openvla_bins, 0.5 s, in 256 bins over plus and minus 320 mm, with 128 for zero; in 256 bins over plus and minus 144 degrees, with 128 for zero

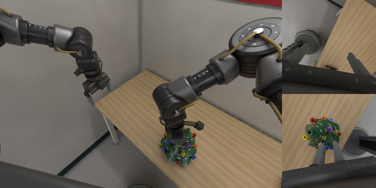R 178 199 562, 34 64 69, -5 74 -67, 22. L -206 10 636, 0 68 74, 52 -63 58, 110. Base. Camera 813, 0 -67 -74

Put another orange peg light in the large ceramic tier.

175 155 115 128 137 138 51 128 128 128 128 128 128 255 128 128 128
